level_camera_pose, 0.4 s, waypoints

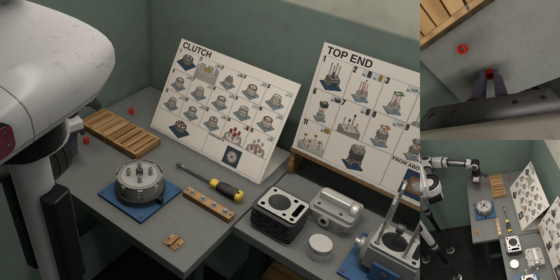R -349 809 1024, 0 100 1, 61 0 -79, 16. Base. Camera 1643, 4 59 80, 100 -6 0
R413702506500600501561500421016 B500500500

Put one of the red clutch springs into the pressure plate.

R440687485500600500561500421000
